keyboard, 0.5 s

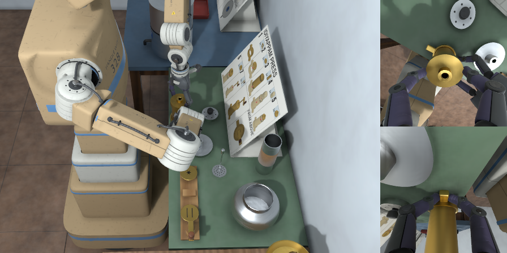R 0 1203 882, -5 85 52, -99 0 -10, 13, tips 0 -15 146, 0 15 146. L -6 1102 936, 0 100 0, 59 0 -81, 63, tips 0 42 146, 0 -37 147. Base. Camera 1219, 2 80 59, 100 -3 0

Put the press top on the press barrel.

R> x13 L> d2 s1 e58 x15
